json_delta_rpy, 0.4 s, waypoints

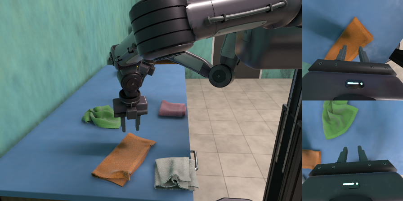R 516 -285 914, 37 -4 -93, -13 -99 -1, 32. L 495 34 871, 11 -21 -97, -95 -32 -3, 38. Base. Camera 324 715 1285, 12 -91 -41, -99 -12 -4

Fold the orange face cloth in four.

{"right": {"position": {"x": 0.4, "y": -4.0, "z": 0.3}, "rotation": {"roll": -0.1, "pitch": -0.2, "yaw": 0.4}}, "left": {"position": {"x": -1.8, "y": -69.0, "z": -35.4}, "rotation": {"roll": 2.4, "pitch": 2.2, "yaw": -27.4}, "grip": 0.38}, "base": {"forward": 0.0, "left": -0.1, "turn_left": 0.0}}
